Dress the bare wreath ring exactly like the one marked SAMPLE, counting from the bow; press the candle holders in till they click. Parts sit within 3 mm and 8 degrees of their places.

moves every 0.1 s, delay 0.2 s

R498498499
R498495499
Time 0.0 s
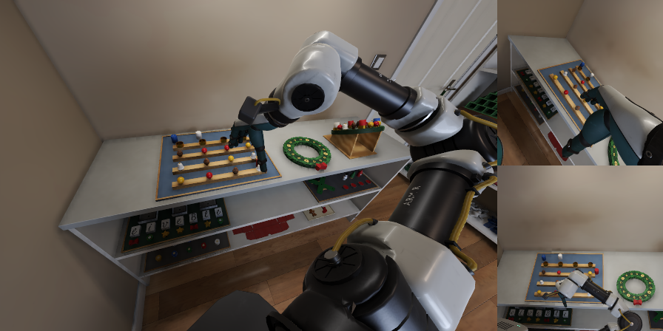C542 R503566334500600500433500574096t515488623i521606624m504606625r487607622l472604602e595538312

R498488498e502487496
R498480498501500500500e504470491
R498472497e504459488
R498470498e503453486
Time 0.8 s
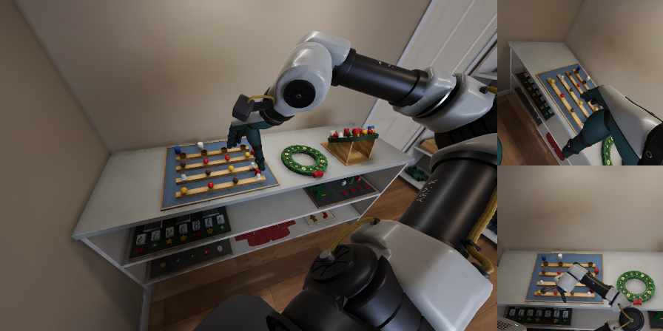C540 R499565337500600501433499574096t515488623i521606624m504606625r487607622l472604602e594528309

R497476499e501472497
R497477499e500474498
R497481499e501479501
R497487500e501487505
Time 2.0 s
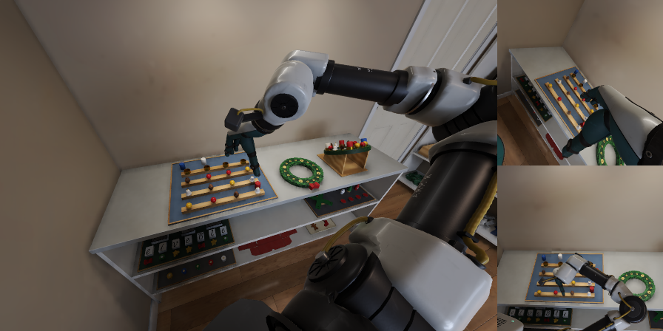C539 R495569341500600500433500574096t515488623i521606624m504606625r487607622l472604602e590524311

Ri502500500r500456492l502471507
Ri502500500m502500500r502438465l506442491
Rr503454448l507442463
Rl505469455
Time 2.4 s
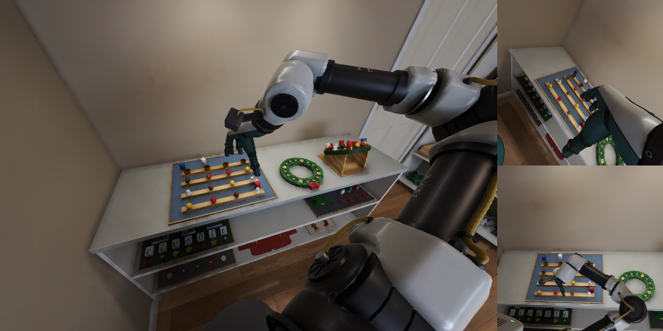C539 R495569341500600500433500574096t515488623i523605624m505606625r487573618l473584609e590524311

Rr501497481l501494468
hold
Rr500500496l500500495
R497498499
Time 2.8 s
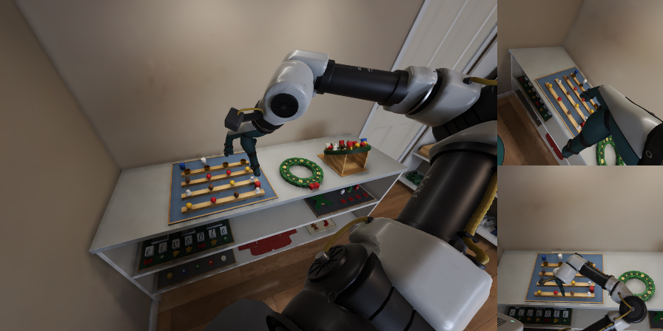C539 R495568341500600500433500574096t515488623i523606624m506606625r490540570l479539563e590524311

R496498499499501501500r500500498
R494498499498502503500r500501499
R492498498496503505500
R490497498495504507500
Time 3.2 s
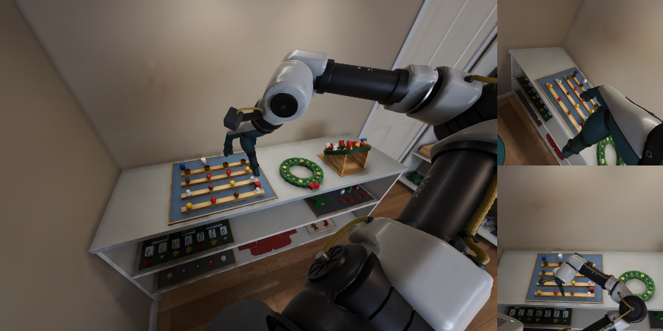C539 R495568341499600499433500574096t515488623i523606624m506606625r490540567l478539559e590523310

R488496498493505509500
R485495497491506511500
R484494497489506513500
R482494497487508514500
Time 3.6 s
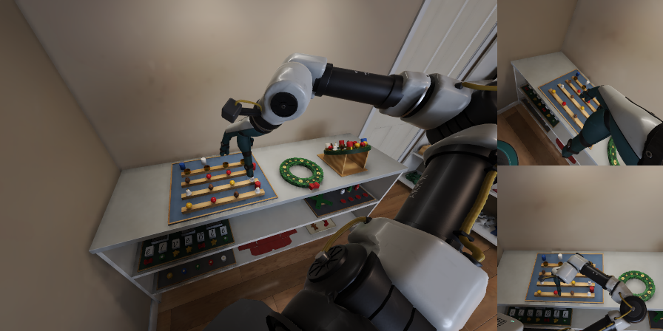C539 R491568340488599491438499578096t515488623i523606624m506606625r490540566l478539559e590526312

R481492497484509516500
R479490497482510517500
R478488498480510519500
R478487499478511519500
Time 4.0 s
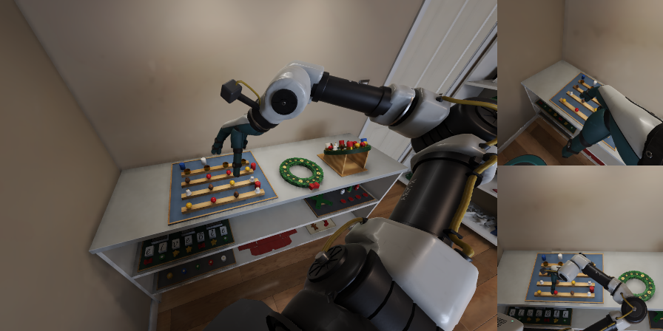C539 R484565338467591475447504584096t515488623i523606624m506606625r490541566l478539559e590533315

R478484500475512520500
R478482502473512521500
R478480504470512522500
R480479506467512522500
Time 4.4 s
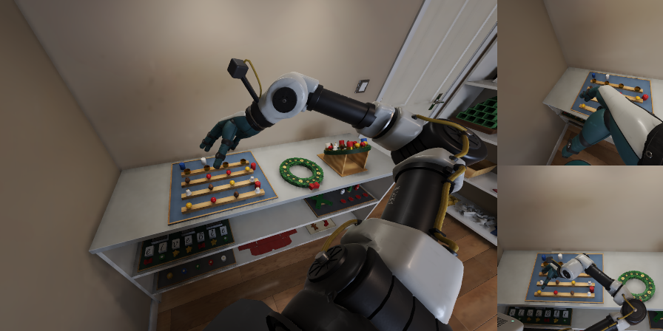C539 R475559338440567456457519588096t515488623i523606624m506606625r490541566l478539559e589544320

R482479509464512521500
R483478512462511522500
R485478516460511522500e487540506
R487479519456510522500e484543506
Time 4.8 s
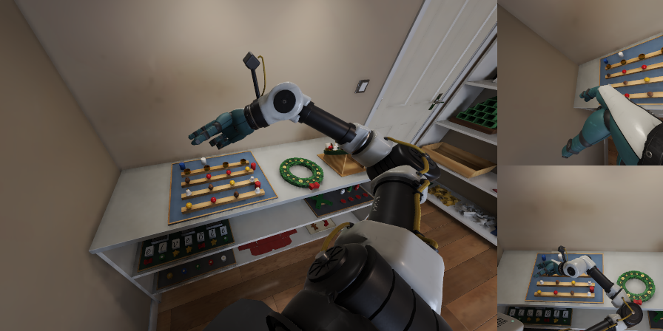C539 R468550340418522447462548579096t515488623i523606624m506606625r490541566l478539559e585560324

R490481522454508521500e481544504
R492484527451507521500e479543502
R494489529450505521500
R495494531448503521500
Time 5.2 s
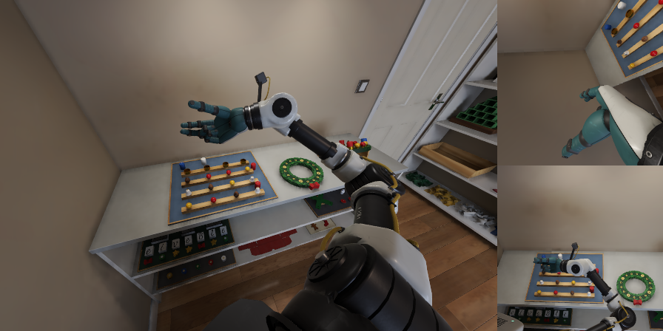C539 R463540349414467462452575545096t515488623i523606624m506606625r490541566l478539559e579576326

R497499534446501521500
R497505535444499521500
R497512535444496522500
R495519534443494522500
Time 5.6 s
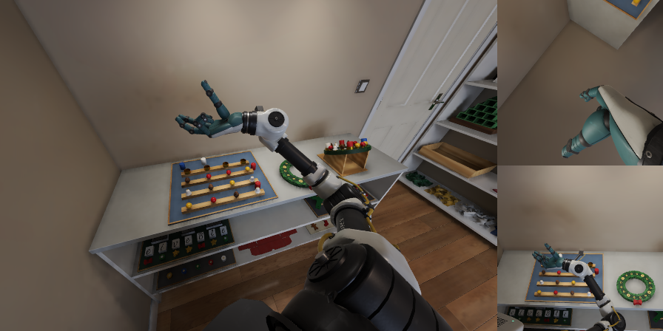C539 R463538364428431504431572490096t515488623i523606624m506606625r490541566l478539559e569593325

R493525532443492522500
R491530529442490523500
R488535527442488524500
R486538526443487527500
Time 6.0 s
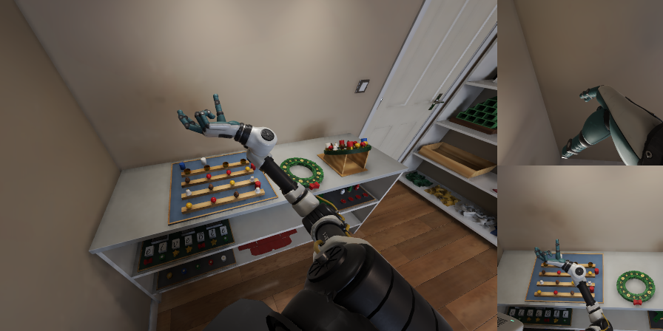C539 R462547380445436554420521444096t515488623i523606624m506606625r490541566l478539559e556609320

R485534528446491529500
R487526533451498529500
R489516535459505524500
R491512533466509518500
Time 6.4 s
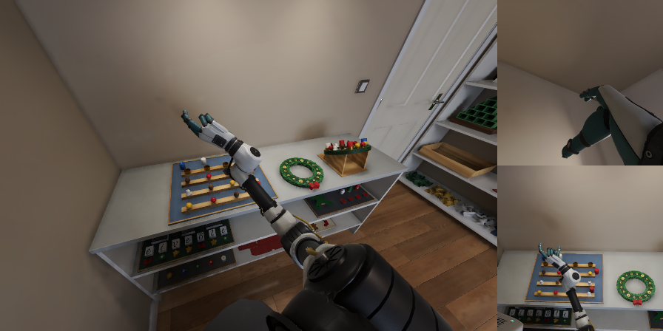C539 R457563393452473583436446446096t515488623i523606624m506606625r490541566l478539559e540622312

R490511528471510512500
R486514522472508508500
R481516515473506505500
R475517508473503503500
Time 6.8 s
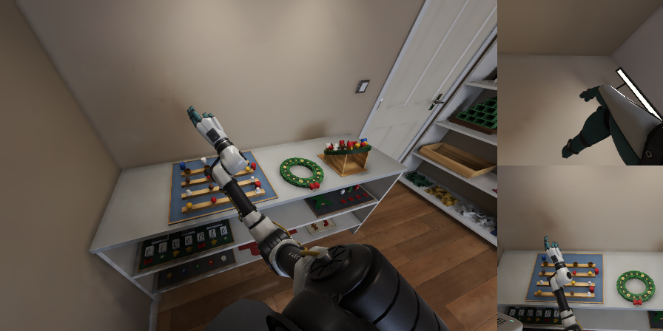C539 R453571406463506593449415485096t515488623i523606624m506606625r490541566l478539559e523625308

R471518501474500501500
R467520494475497499500
R464520488476495498500
R462519483476493497500
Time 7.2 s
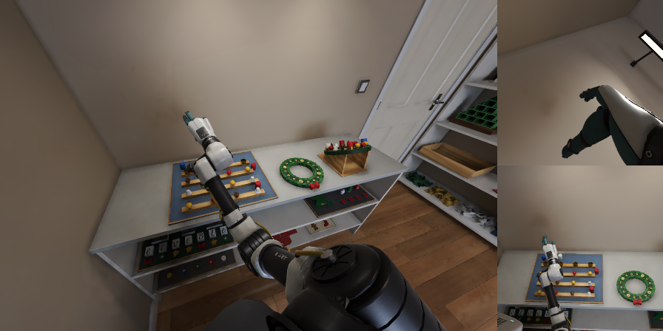C539 R443581409465539585452414519096t515488623i523606624m506606625r490541566l478539559e509623306

R464518480478492496500
R467519479478492494500
R473521481479494493500
R479522483479496492500
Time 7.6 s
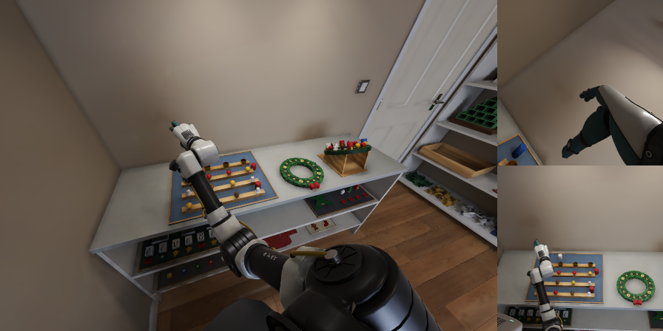C539 R428591402460565565445426540096t515488623i523606624m506606625r490541566l478539559e497619304

R485523486480499491500
R491522488481501490500
R496522489482503490500
R500520491483504490500
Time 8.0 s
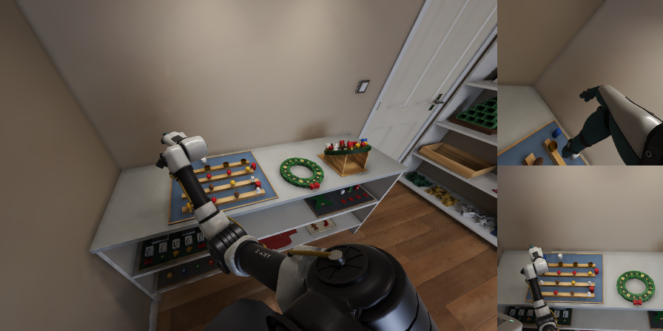C539 R420601395467585542436447556096t515488623i523606624m506606625r490541566l478539559e489614304

R502518491484504490500
R504515491485505490500
R505512491487505491500
R505510491489505492500
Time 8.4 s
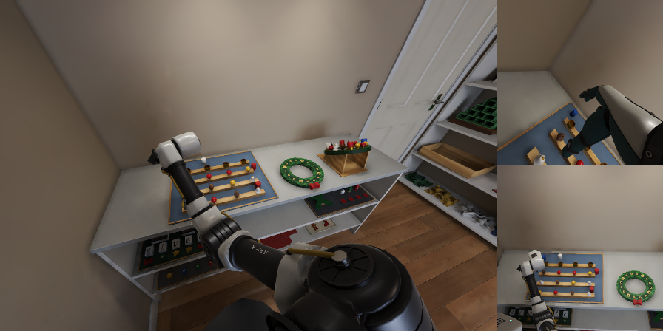C539 R421610391481596522433471569096t515488623i523606624m506606625r490541566l478539559e485609306

R505508492490505492500
R504506492492505493500
R504504493493504494500
R504503494495503496500
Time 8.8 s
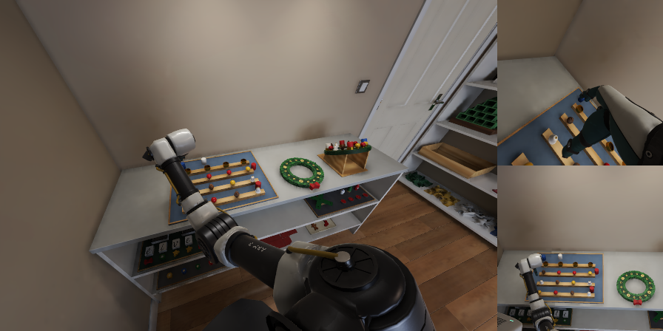C539 R423615388493599507436490577096t515488623i523606624m506606625r490541566l478539559e482606307

R503501495496502497500
R502500496497501498500
hold
R500499498500500499500
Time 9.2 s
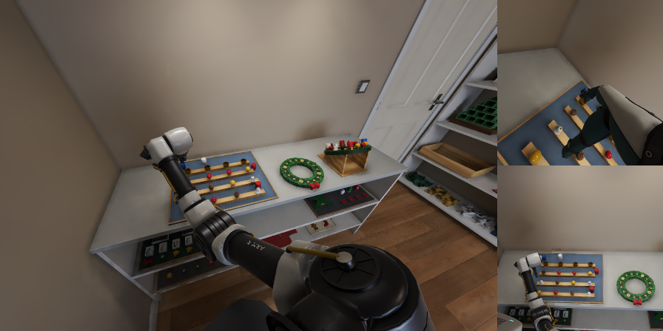C539 R425617386499600501439499579096t515488623i523606624m506606625r490541566l478539559e480604307

hold
hold
hold
hold
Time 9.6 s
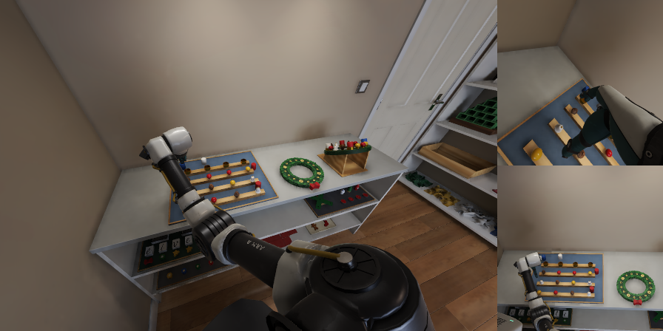C539 R425617385500600500439500579096t515488623i523606624m506606625r490541566l478539559e480603307

hold
R500496498
R500496497
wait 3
R501504500t500506501i500490501m500493500
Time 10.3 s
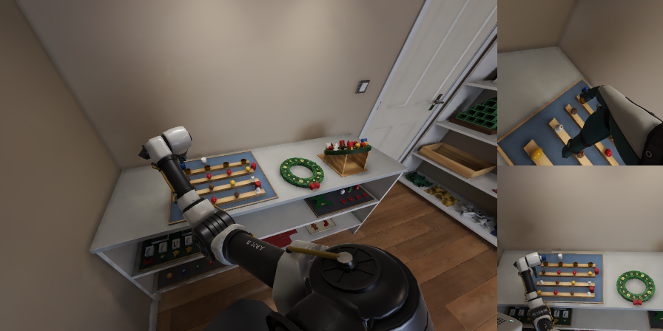C539 R425617385500600500439500579096t515488623i523606624m506606625r490541566l478539559e480603307

R501512501t500512501i500485501m500488500
R503521501t500514501i501487500m500488500
R503527502t500513500i501489500m500488500
R505535503t500511500i500495500m500488500
R505537504t500506500i500495500m500495500
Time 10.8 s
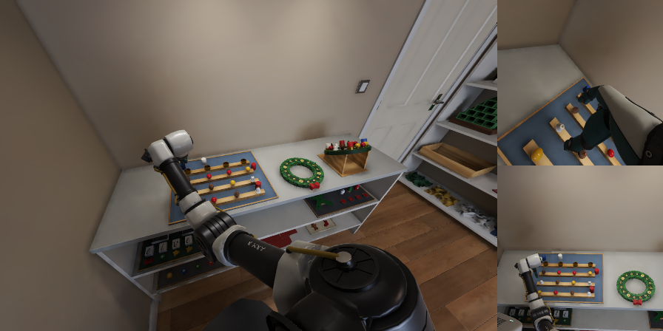C539 R426621386500600500439500579079t515499624i523591625m506595625r490541566l478539559e481605307

R505535503t500504500m500496500
R503529502t500507500i500496500m500498500r500500499
R502521501t499500500i500499500m500499500r500499500
R501513500t500499500m500499500
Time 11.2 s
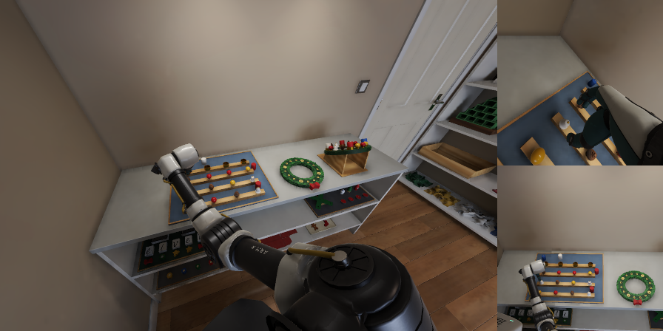C539 R427636387500600500439500579061t515509624i524584625m506586625r490541566l478539559e485610306

R501506500t500498500
R501502499
Rr500501500
hold
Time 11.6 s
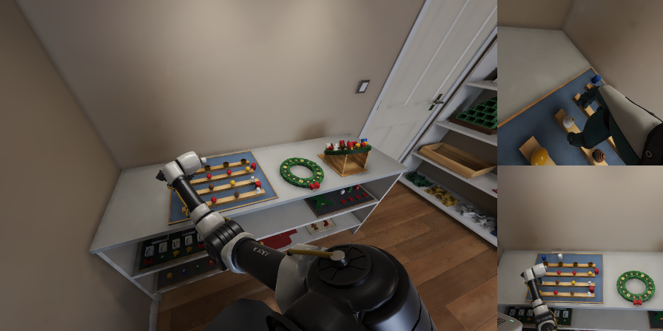C539 R428643388500600500439500579058t515510624i524583625m506584625r490540566l478539559e487611305

R500498499
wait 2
R500506499t500512500i500488500m500488500
R500514499
R500517498t500511500i500488500m500488500
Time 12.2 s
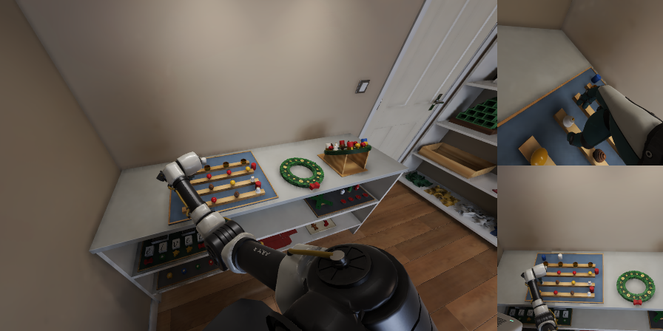C539 R428643388500600500439500579058t515510624i524583625m506584625r490540566l478539559e487612305

R500513499t500510500i500488500m500488500
R500508499t500510500i500488500m500488500
R500504499t500511500i500488500m500488500
Rt500510500i500494500m500494500
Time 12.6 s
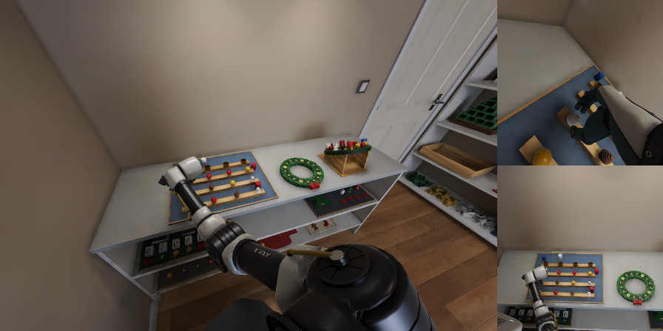C539 R428649388500600500439500579030t515524625i524568626m506569626r490540566l478539559e487612304

Rt500500499m500498500
R500499498t501506498i499497499m500497498r500500499
Rt502512495i498494497m500494496r500500497l501501498
Rt502518494i498492497m500492496
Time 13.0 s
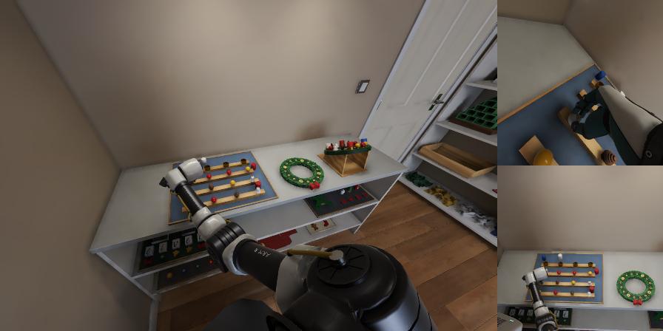C539 R428651389500600500439500579013t515531625i524559626m506560626r490540566l478539559e488613305

R500494498r500500497l501501497
R500486498i499491497m499492497r500500497
R501475499500501500500m499491496l500500498
R504465500i498491497r500500497l500500498
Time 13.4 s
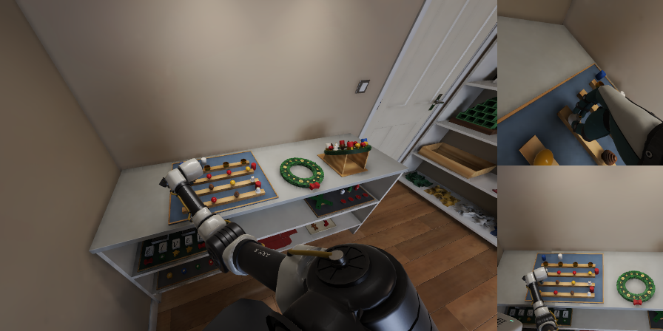C539 R428651388500600500439500579012t515532624i524559626m506559625r490541563l479540557e488613304

R515462504500503500500
R532467511500506500500r500500497l500501498
R547478516500508500500
R554489518500509500500r499501498l500501498
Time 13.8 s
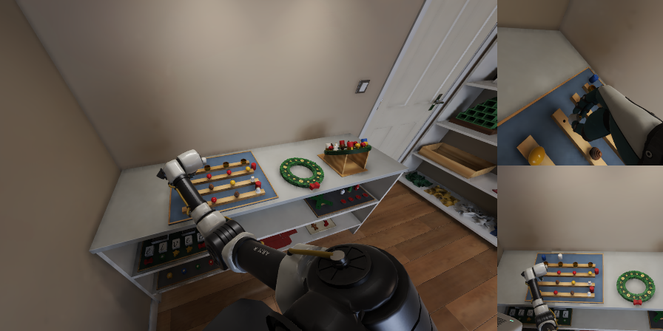C539 R430639389500600500441500581011t515532624i524558625m506558625r491540560l479540554e488611306

R557496519500510500500
R557498519500510500500
R557498519500510500500r500501499l500501499
R556498519500510500500
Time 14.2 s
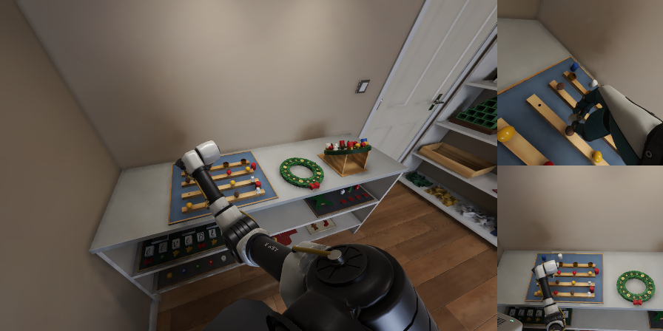C539 R450634397500600500451500587011t515532624i524558626m506558625r490541558l478541552e499615311

R556498519500510499500
R557499519500510499500t501516495r500501499
R556498519500510500500
R556498519500510500500
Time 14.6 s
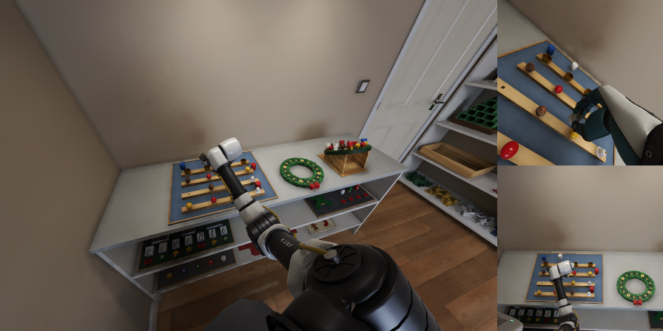C539 R473634405500600500464500593011t515532624i524558626m506558625r490542557l478542551e516616317

R557497519500510500500
R557498518500510500500
R557498519500510500500
R556498519500510500500
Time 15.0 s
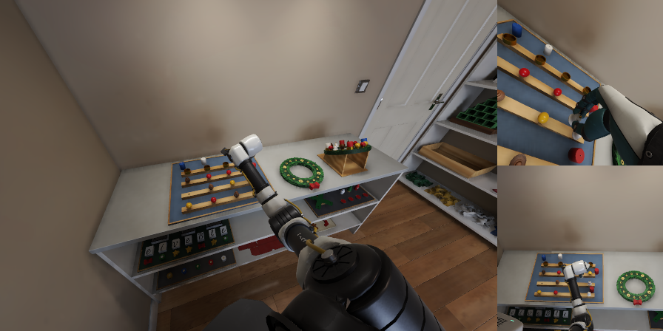C539 R495634414500600500477500597011t515532624i524558625m506558625r490543556l478542551e533614322

R556498519500510500500
R557498519501510500500
R557497519501511499500
R557498518500511499500
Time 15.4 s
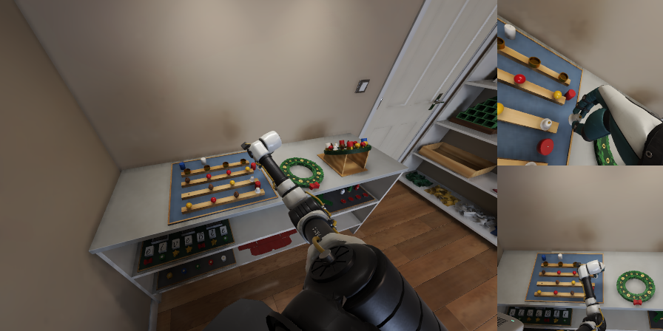C539 R517634422500600499491501600011t515532624i524558625m506558625r490543556l478542551e548608325

R556499518500510500500
R554501518501509500500
R545507515501508500500
R531516510501506499500
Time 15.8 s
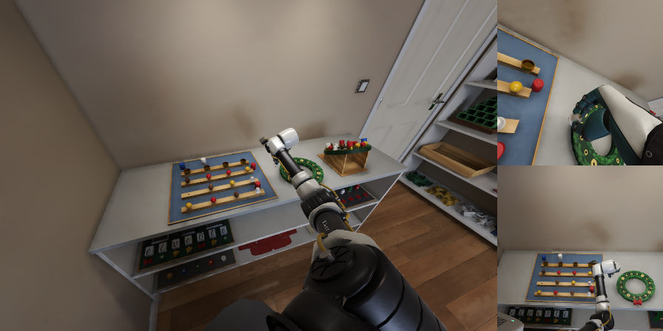C539 R540634430500600499505501600011t515532624i524558625m506558625r490543556l478542551e555600328

R517521504
R505519500500501499500
R500513498
R499506498
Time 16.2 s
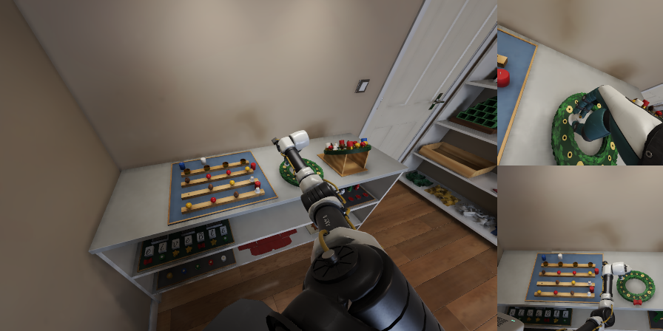C539 R554640436500600500513500599011t515532624i524558625m506558625r490543556l478542551e554597330

R500502498
R500499498501500500500
hold
hold
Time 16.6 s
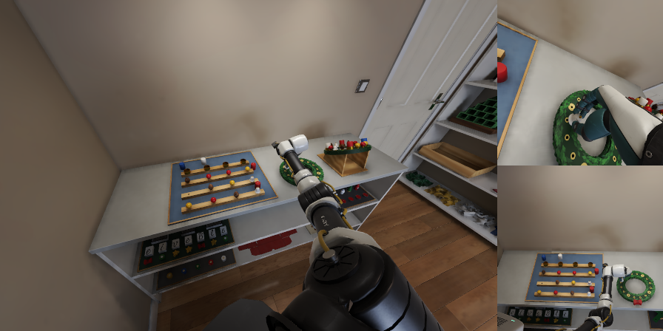C539 R555644436500600500514500599011t515532624i524558625m506558625r490543556l478542551e552598330

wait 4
R499497497
hold
hold
hold
